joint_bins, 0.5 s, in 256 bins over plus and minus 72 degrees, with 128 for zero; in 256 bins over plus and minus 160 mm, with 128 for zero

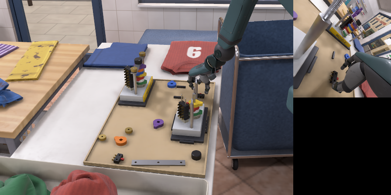R joints 80 43 118 -20 -18, 154 -515 50, -17 -8 -98, 41 -91 0, 30, tips 15 16 125, 15 78 125, 6 43 74. Torso joints 695. Base. Camera 932 547 805, -38 -77 -52, -88 48 -5

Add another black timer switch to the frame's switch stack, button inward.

126 136 131 108 95 79 128 128 128 128 128 128 128 128 128 128 128 128 128
